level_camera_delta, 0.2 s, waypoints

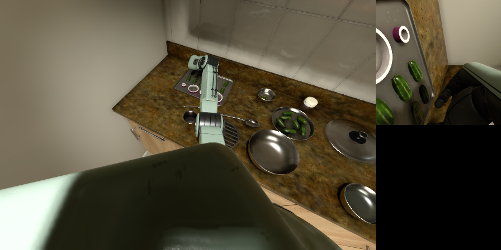R 76 618 820, 36 71 61, -86 -1 51, 17, tips 20 31 149, 20 81 151, 8 52 89, -14 48 80. Base. Head 76 58. Camera 1526, 0 85 53, 100 0 0

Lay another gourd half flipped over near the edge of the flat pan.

R499520499511507495501t499500500i500500500m500500499r500500499 B500500500
